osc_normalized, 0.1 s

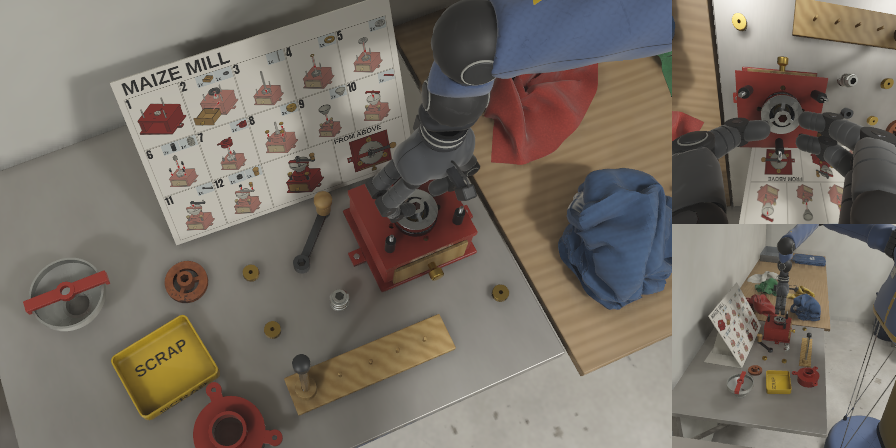R 628 -281 146, 1 9 -100, 10 99 9, 30, tips 0 -27 159, 15 26 161, -15 26 161. Base. Camera 249 66 1213, 35 -19 -92, -50 -86 -1

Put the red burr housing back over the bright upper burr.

[0.002, -0.001, 0.035, -0.029, 0.004, 0.000, 0.61, 0.000, 0.000, 0.000, 0.000, 0.000, 0.000, 0.000, 0.000, 0.000, 0.000, 0.000, 0.000]
